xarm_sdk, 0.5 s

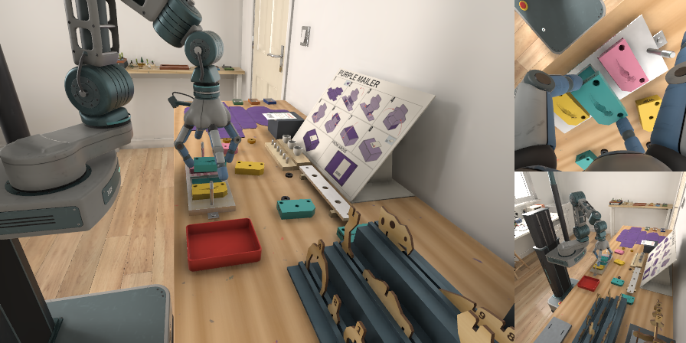R 407 34 872, 1 1 -100, 99 16 1, 79, tips 0 -47 157, 127 0 135, 0 50 158, -126 0 136. Base. Camera 357 -639 1186, 23 86 -46, 97 -23 5
arm.set_servo_cartesian([407.2, 34.0, 871.8, 179.4, -0.2, 99.3])
arm.set_gripper_position(417)
arm.move_thumb(0.0, -47.4, 156.9)
arm.move_index(127.0, 0.0, 135.1)
arm.move_middle(0.0, 50.3, 158.1)
arm.move_ring(-126.4, 0.0, 135.7)
base.move(0.0, 0.0, 0.0)

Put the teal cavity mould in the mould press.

arm.set_servo_cartesian([397.7, 25.2, 848.8, 180.0, -0.1, 99.1])
arm.set_gripper_position(341)
arm.move_thumb(0.0, -38.7, 155.0)
arm.move_index(127.1, 0.0, 135.0)
arm.move_middle(0.0, 34.5, 155.2)
arm.move_ring(-126.5, 0.0, 135.5)
base.move(-0.1, 0.0, 0.0)
